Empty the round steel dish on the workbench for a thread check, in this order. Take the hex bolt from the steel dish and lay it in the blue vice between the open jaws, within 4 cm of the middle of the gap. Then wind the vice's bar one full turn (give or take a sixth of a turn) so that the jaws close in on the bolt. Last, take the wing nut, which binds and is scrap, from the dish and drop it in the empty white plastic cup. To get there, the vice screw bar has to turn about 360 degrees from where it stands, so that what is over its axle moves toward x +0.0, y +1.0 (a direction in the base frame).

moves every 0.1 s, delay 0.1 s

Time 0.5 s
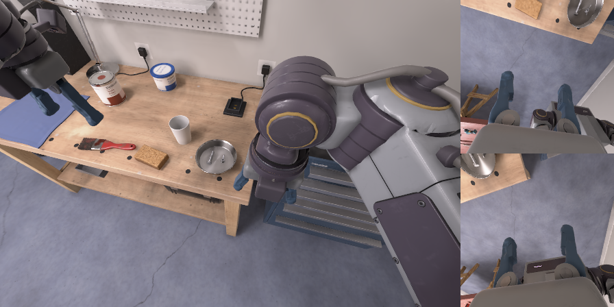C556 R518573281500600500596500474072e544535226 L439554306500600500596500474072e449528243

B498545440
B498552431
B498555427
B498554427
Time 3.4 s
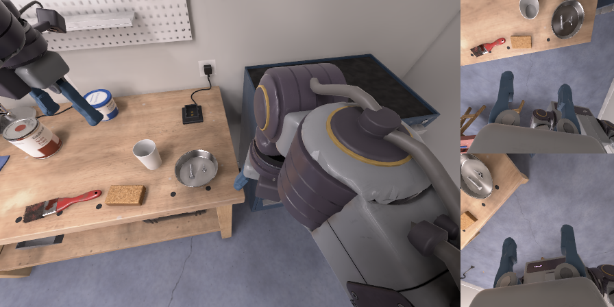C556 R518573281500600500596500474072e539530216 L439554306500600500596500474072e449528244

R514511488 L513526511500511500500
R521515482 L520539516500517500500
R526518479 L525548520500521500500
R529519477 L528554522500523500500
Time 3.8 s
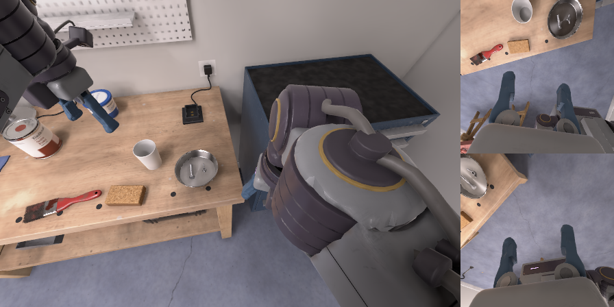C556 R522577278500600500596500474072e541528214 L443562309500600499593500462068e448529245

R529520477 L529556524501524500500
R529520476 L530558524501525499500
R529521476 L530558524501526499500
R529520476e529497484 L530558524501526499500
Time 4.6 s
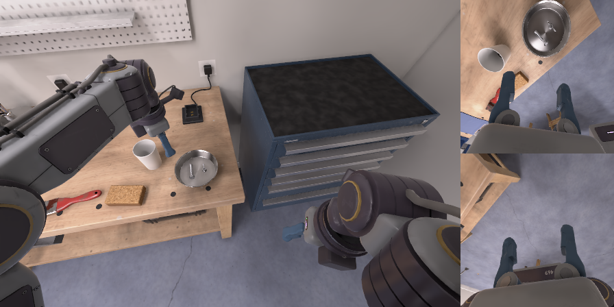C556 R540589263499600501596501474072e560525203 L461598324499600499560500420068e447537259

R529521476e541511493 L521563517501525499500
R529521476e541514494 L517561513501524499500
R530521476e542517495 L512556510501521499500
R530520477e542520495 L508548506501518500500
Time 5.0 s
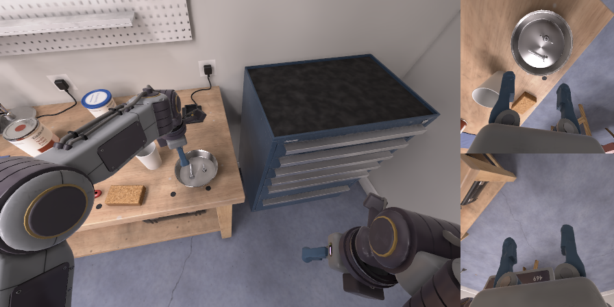C556 R548595257499600501597501474072e573528201 L466615329500600499540500408068e451546267

R530521477e542523494 L504537504501514500500
R529521477e538523492 L502524502
R529520477e533521488
R527519479
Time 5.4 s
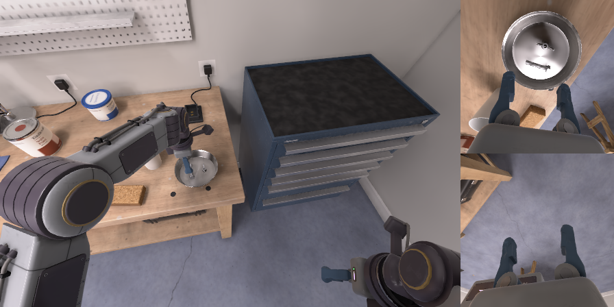C556 R559603249499600501597501474072e586535198 L468629331500600500524500403068e452552271

R522516482
R515511488
hold
hold
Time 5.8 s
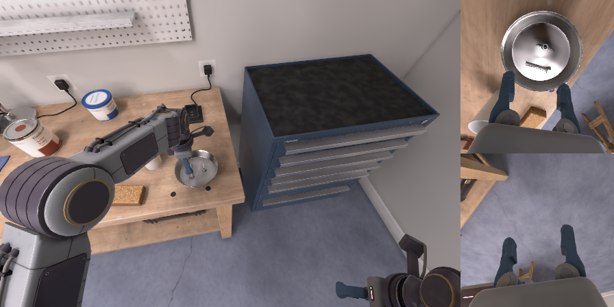C556 R565608243500600500597500474072e593540194 L468629331500600500523500403068e452553271

hold
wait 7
L500502500
L500510499500501500500
L500519499499502500500
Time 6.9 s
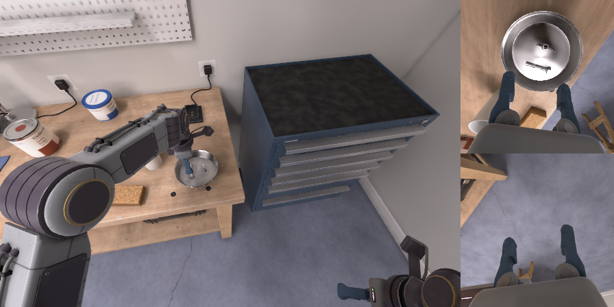C556 R566608243500600500596500474072e594540194 L468629331500600500523500403068e452553271

L500527498499503500500
L500530499
L500529499500502499500
L500526500
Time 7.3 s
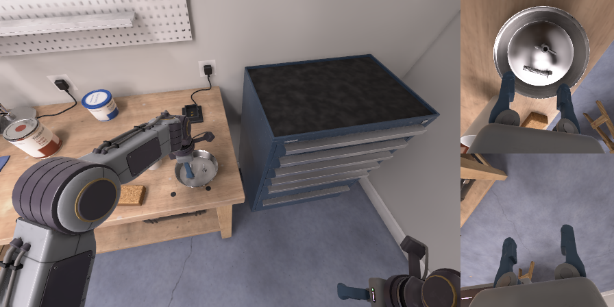C556 R566608243500600500596500474072e594540194 L468636331500600499521499402068e452556273

L500522500
L500517500
L500511500
hold
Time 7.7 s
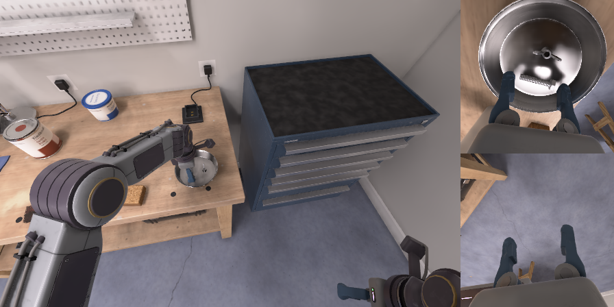C556 R566608243500600500596500474072e594540194 L468644331501600499520499402068e452560275

hold
L500501500500500500460
L500500500500500500460
L500500500500500500460
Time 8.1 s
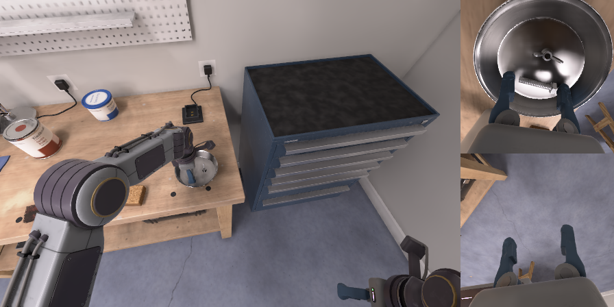C556 R566608243500600500596500474072e594540194 L468645330501600499520499402068e452560276

L500500500500500500460
L500500500500500500460
L500500500500500500490
L500500500500500500490
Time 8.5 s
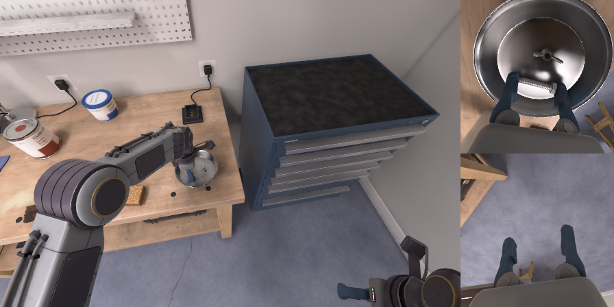C556 R566608243500600500596500474072e594540194 L468645330501600499520499402056e452561276

L500500500500500500490
hold
hold
hold
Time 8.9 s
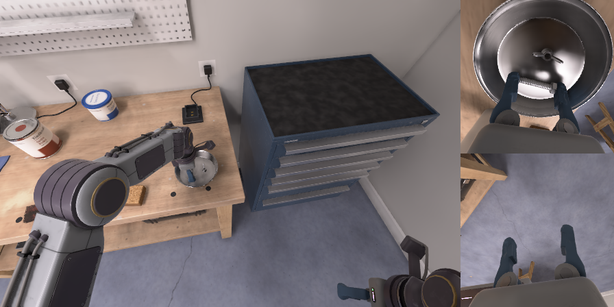C556 R566608243500600500596500474072e594540194 L468645330501600500520499402055e452560276

hold
L500491500
L500481500500499500500
L500469500500495500500
L500460499500491501500
L501453495500484501500
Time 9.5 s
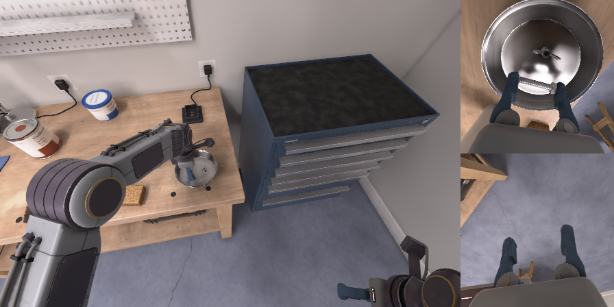C556 R566608243500600500596500474072e594540194 L468642331501600500520500402055e452558274

L501448491500479500500
L502448483499476500500
L503451475499474500500
L504457465499474500500
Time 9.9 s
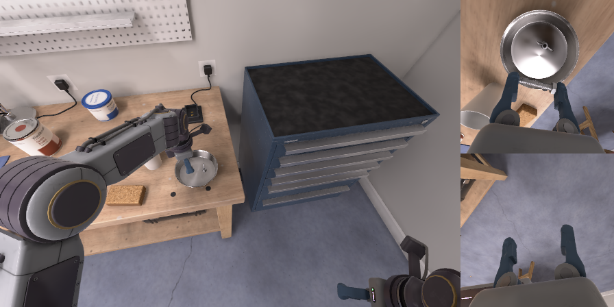C556 R566608243500600500596500474072e594540194 L469626328500600501539500408055e451549269

L505463458499474500500e482468470
L506471451499474500500
L506477448499473500500
L507482445499473500500
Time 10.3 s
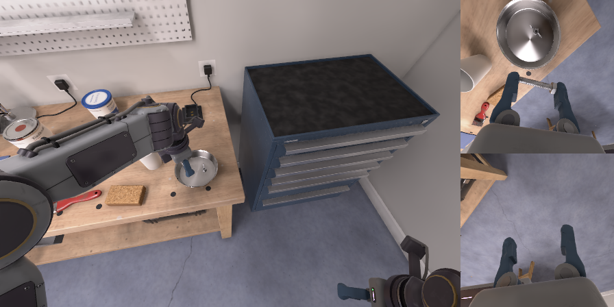C556 R566608243500600500596500474072e594540194 L470614319501600501561500421055e446538260

L507485444499474500500
L507487445499475500500
L506488449499476500500
L505490455499479500500
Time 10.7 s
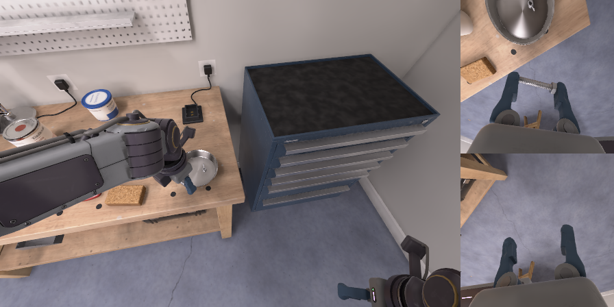C556 R566608243500600500596500474072e594540194 L472608300501600501583500444055e438531251

L504492463499483500500
L503495475499489500500
hold
hold
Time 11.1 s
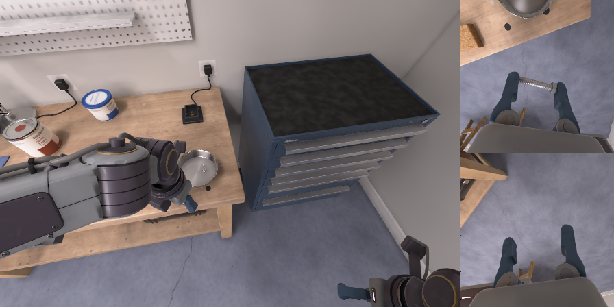C556 R566608243500600500596500474072e594540194 L474605287501600501592500462055e432529245

hold
hold
hold
R500498500 L500497500
R500492500e500492500 L500492500e500493501
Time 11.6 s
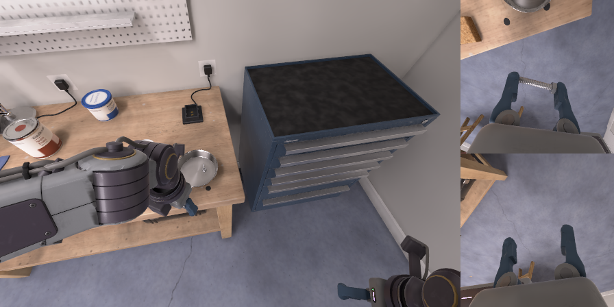C556 R566608243500600500596500474072e594540194 L474605286501600500593500463055e432529244

R500483500e500483500 L500483500e500484501
R500473500e500475499 L500473500e500475500
R500467500e498470498 L500466501e501471498
R500467500e499470499 L500467500e501471499
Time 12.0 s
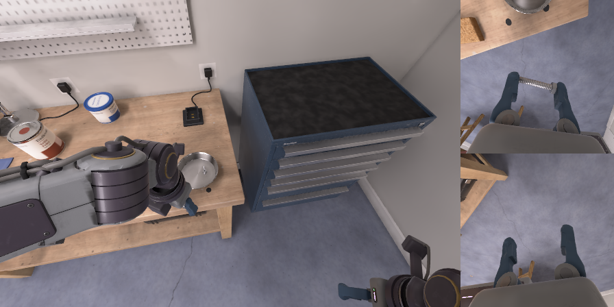C556 R566607243500600500596500474072e594540194 L474604286501600500593500463055e432529244

R500469500e499470499 L500468500e501471499
R500471500e500471500 L500471500e501471500
R500472500e500471500 L500472500e501471501
R500476500e502472502 L500476500e500472503
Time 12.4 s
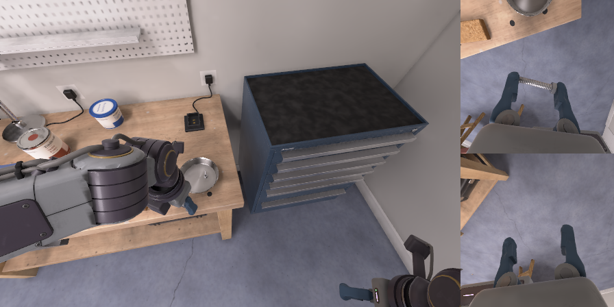C556 R566606243500600500596500474072e593541193 L474603286501600500593500463055e432530244

R500483500e502479502 L500483500e500478504
L500491500
hold
hold
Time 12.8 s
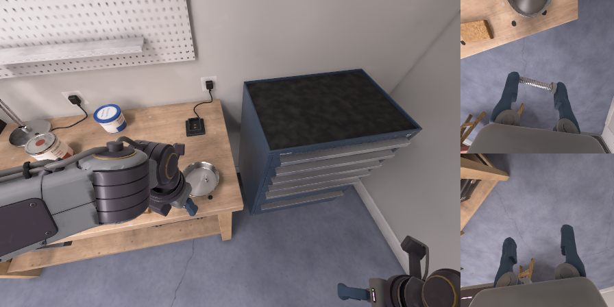C556 R566608243500600500596500474072e594540194 L474605286501600500593500463055e432529245

hold
B500500501
B502503504
B506509510
B509515517
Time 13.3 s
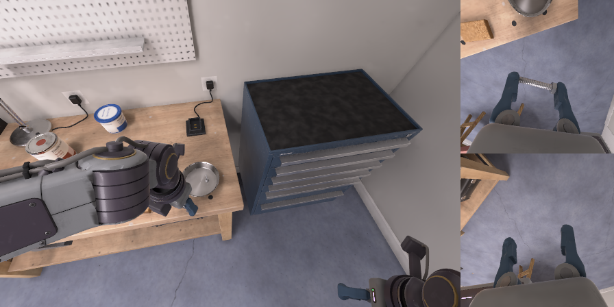C556 R566608243500600500596500474072e594540194 L474605286501600500593499463055e432529245

B512521525
B515527531
B519533537
B521538542
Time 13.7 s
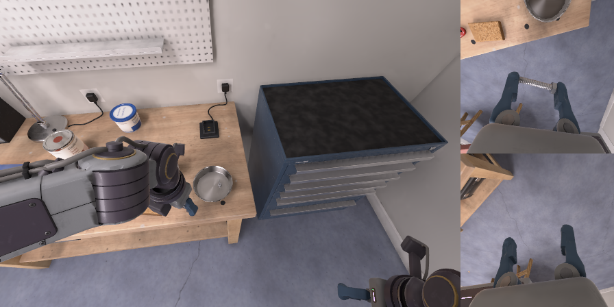C556 R566608243500600500596500474072e594540194 L474605286501600500593499463055e432529245

B524543548
B526548553
B528552558
B529556562
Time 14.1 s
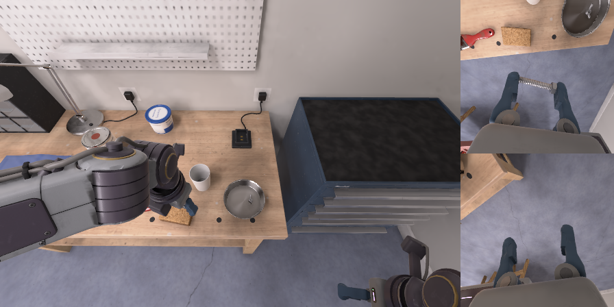C556 R566608243500600500596500474072e594540194 L474605286501600500593499463055e431529245

B530559565
B532562568
B533564571
B534566573
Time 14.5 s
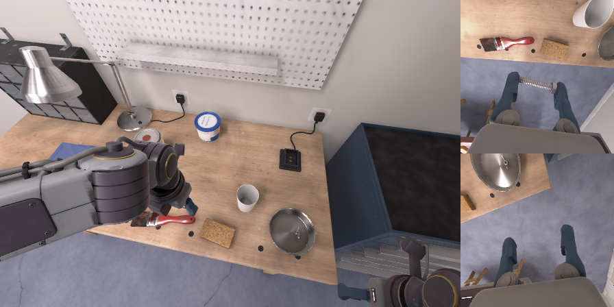C556 R566608243500600500596500474072e594540194 L474605286501600500593499463055e432529245

B534567574
B535567575
B535567575
B535567575
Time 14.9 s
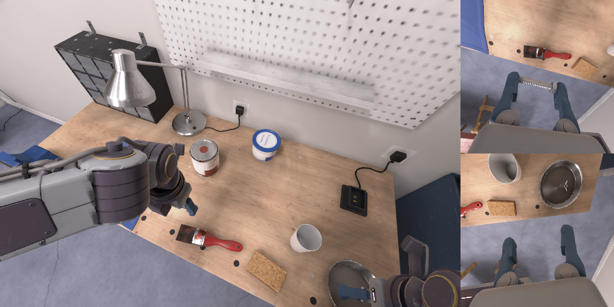C556 R566608243500600500596500474072e594540194 L474605286501600500593499463055e432529244

B534566573
B533565571
B532562569
B531559566
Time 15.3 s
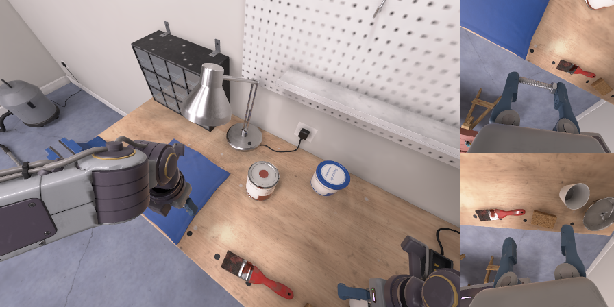C556 R566608243500600500596500474072e594540194 L474605286501600500593499463055e432529244

B529556562
B528552558
B526548554
B524543549
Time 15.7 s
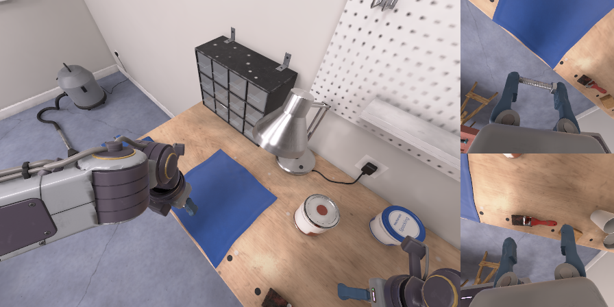C556 R566608243500600500596500474072e594540194 L474605286501600500593499463055e432529244

B521538543
B518533537
B515528531
B513522525
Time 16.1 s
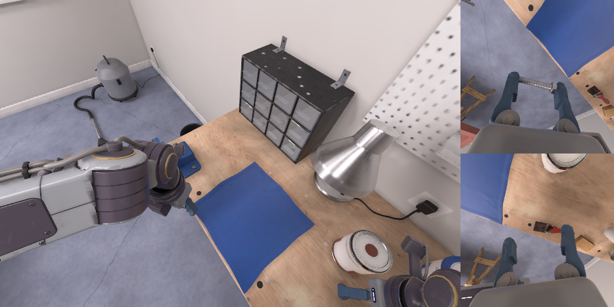C556 R566608243500600500596500474072e593540196 L474605286501600500593499463055e430529245

B510516518
B506510511
B502504505
hold
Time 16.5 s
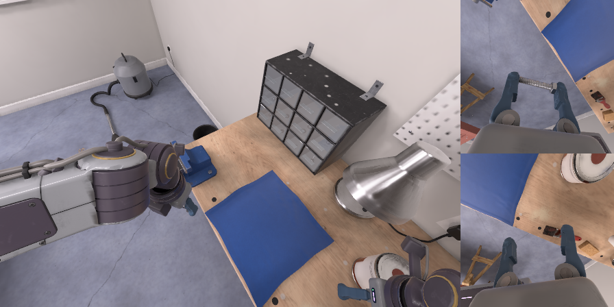C556 R566608243500600500596500474072e594540194 L474605286501600500593500463055e432529244

hold
hold
hold
hold
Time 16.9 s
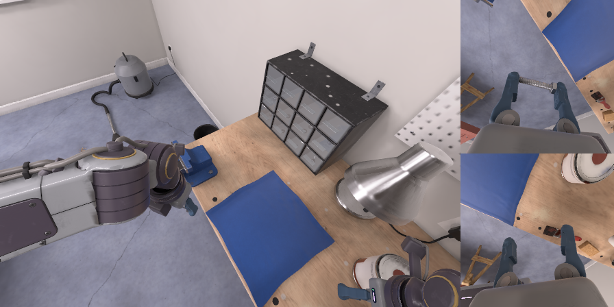C556 R566608243500600500596500474072e594540194 L474605286501600500593500463055e432529245

L495500512500503500500
L490500526500507500500
L484500542500511500500
L480500552500513500500
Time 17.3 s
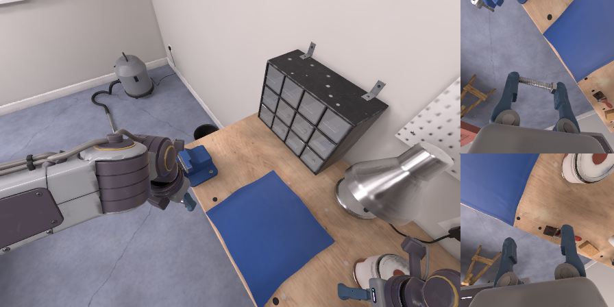C556 R566608243500600500596500474072e594540194 L472605290501600500592499460055e432529245

L477500559501515500500
L475500563501517501500
L474502566502517501500
L474506566502518501500
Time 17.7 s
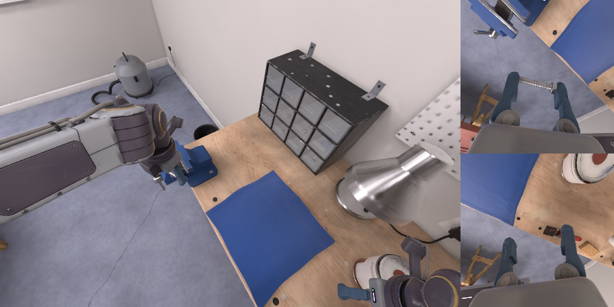C556 R566608243500600500596500474072e594540194 L466605306501600499585498448055e438532252

L475514564501518500500
L476523561501518500500
L478535555501518501500
L481544549502517501500
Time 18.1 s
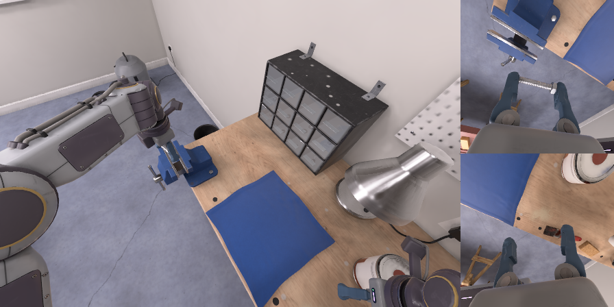C556 R566608243500600500596500474072e594540194 L459608326501600499574498432055e445542264

L485549539502516501500
L488549531502515500500
L491543523501512500500
L493535517501510500500
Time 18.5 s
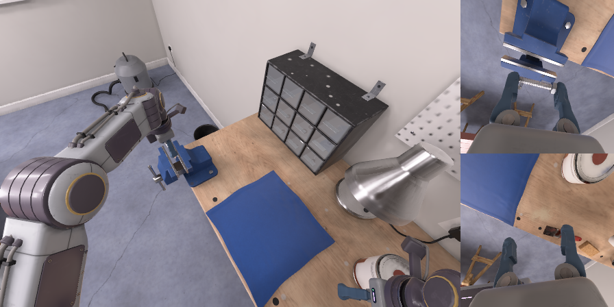C556 R566608243500600500596500474072e594540194 L453624340500600499559500419055e447556274

L496523511
hold
L499505502
hold
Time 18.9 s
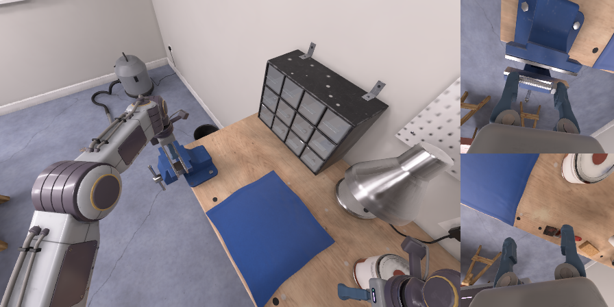C556 R566608243500600500596500474072e594540194 L452631344500600500554500416055e447565278

hold
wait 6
L500507499
L500513497500500499500
L500517497
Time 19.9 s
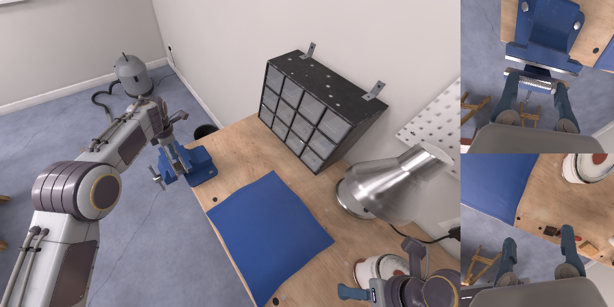C556 R566608243500600500596500474072e594540194 L452631344500600500554500416055e447565278

L500517497
L500517499
L501519500
L501522500
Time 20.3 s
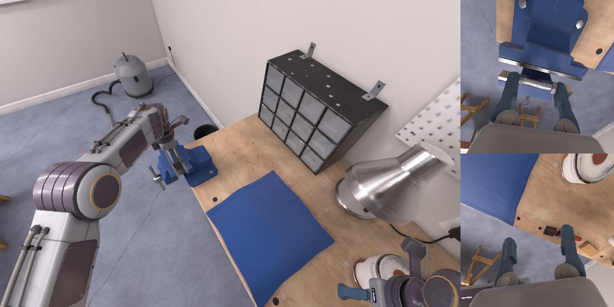C556 R566608243500600500596500474072e594540194 L452637343500600500554500416055e446566279

L500525500
L500527500
L500527500
L500525500
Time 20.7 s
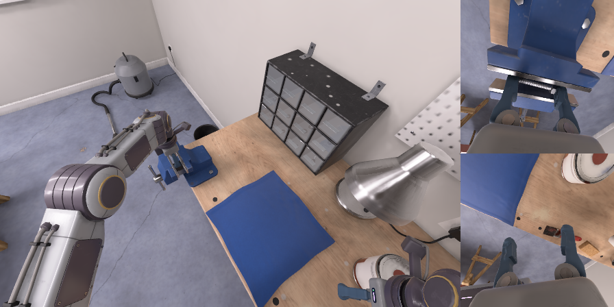C556 R566608243500600500596500474072e594540194 L452644343500600500554500416055e446570280

L500522500
L500518500
L500515500500500500516
hold
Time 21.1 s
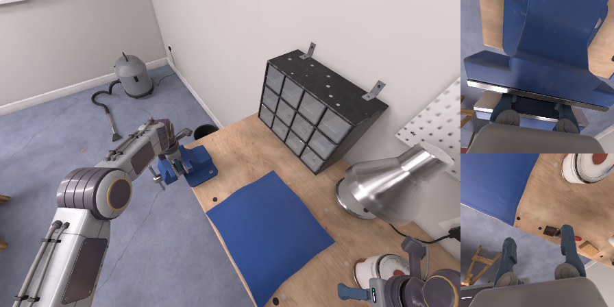C556 R566608243500600500596500474072e594540194 L452652343500600500553500416055e446575281

L500505500
hold
hold
hold
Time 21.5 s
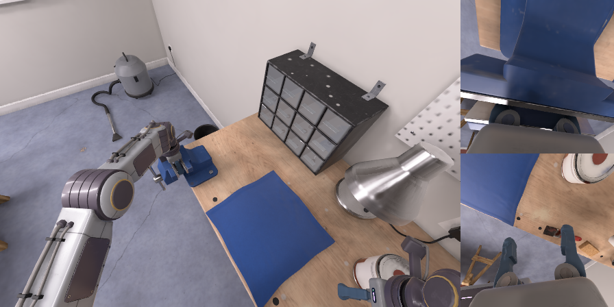C556 R566608243500600500596500474072e594540194 L452654343500600500553500416071e446577281

hold
hold
L500491500
L500480500
L500468500
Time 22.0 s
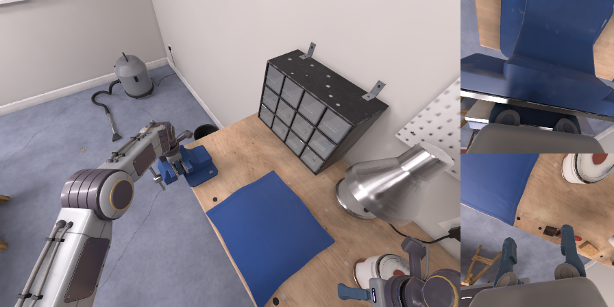C556 R566608243500600500596500474072e594540194 L452654343500600500554500416072e446576281

L499459500
L497454498501500498500
L493453496504499495460
L485461491508497490460
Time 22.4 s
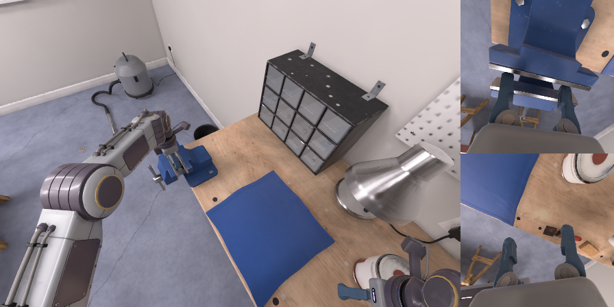C556 R566608243500600500596500474072e594540194 L452642343501600501554500416072e446568280

L477472486512495486460
L473484482514495483460e437463472
L472492480515495482460
L471496479516495481460
